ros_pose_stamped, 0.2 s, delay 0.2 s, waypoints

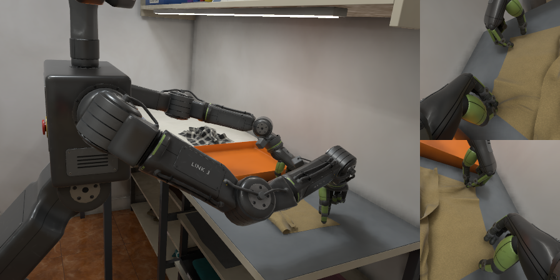R 654 -188 823, 1 -1 -100, 70 71 0, 35, tips 11 6 124, 21 57 125, 4 57 125, -10 41 61, -21 40 55. L 660 -1 814, 2 -1 -100, -71 70 -2, 0, tips 15 -34 123, 23 -42 123, 6 -41 122, -10 -43 56, -22 -42 51. Base. Camera -67 -891 1318, 41 86 -30, 91 -41 7
right_pose: {position: {x: 0.6537, y: -0.1877, z: 0.8226}, orientation: {x: 0.378, y: 0.926, z: -0.003, w: 0.007}}
right_gripper: {position: 0.0355}
right_thumb: {thumb_x: 0.0105, thumb_y: 0.0064, thumb_z: 0.1240}
right_index: {index_x: 0.0213, index_y: 0.0567, index_z: 0.1253}
right_middle: {middle_x: 0.0042, middle_y: 0.0570, middle_z: 0.1251}
right_ring: {ring_x: -0.0095, ring_y: 0.0407, ring_z: 0.0608}
right_little: {little_x: -0.0210, little_y: 0.0401, little_z: 0.0548}
left_pose: {position: {x: 0.6600, y: -0.0008, z: 0.8137}, orientation: {x: -0.387, y: 0.922, z: -0.009, w: 0.009}}
left_gripper: {position: 0.0000}
left_thumb: {thumb_x: 0.0152, thumb_y: -0.0337, thumb_z: 0.1227}
left_index: {index_x: 0.0225, index_y: -0.0424, index_z: 0.1227}
left_middle: {middle_x: 0.0059, middle_y: -0.0409, middle_z: 0.1222}
left_ring: {ring_x: -0.0097, ring_y: -0.0434, ring_z: 0.0556}
left_little: {little_x: -0.0220, little_y: -0.0417, little_z: 0.0508}
base: {forward: 0.0000, left: 0.0000, turn_left: 0.000}

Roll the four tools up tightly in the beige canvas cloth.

right_pose: {position: {x: 0.6539, y: -0.1885, z: 0.8157}, orientation: {x: 0.383, y: 0.924, z: -0.004, w: 0.009}}
right_gripper: {position: 0.0348}
right_thumb: {thumb_x: 0.0105, thumb_y: 0.0077, thumb_z: 0.1242}
right_index: {index_x: 0.0213, index_y: 0.0568, index_z: 0.1253}
right_middle: {middle_x: 0.0045, middle_y: 0.0569, middle_z: 0.1250}
right_ring: {ring_x: -0.0097, ring_y: 0.0410, ring_z: 0.0608}
right_little: {little_x: -0.0206, little_y: 0.0402, little_z: 0.0548}
left_pose: {position: {x: 0.6605, y: -0.0011, z: 0.8123}, orientation: {x: -0.387, y: 0.922, z: -0.006, w: 0.008}}
left_thumb: {thumb_x: 0.0162, thumb_y: -0.0443, thumb_z: 0.1195}
left_index: {index_x: 0.0209, index_y: -0.0388, index_z: 0.1210}
left_middle: {middle_x: 0.0053, middle_y: -0.0385, middle_z: 0.1207}
left_ring: {ring_x: -0.0098, ring_y: -0.0430, ring_z: 0.0557}
left_little: {little_x: -0.0215, little_y: -0.0411, little_z: 0.0514}
base: {forward: 0.0004, left: -0.0003, turn_left: 0.000}
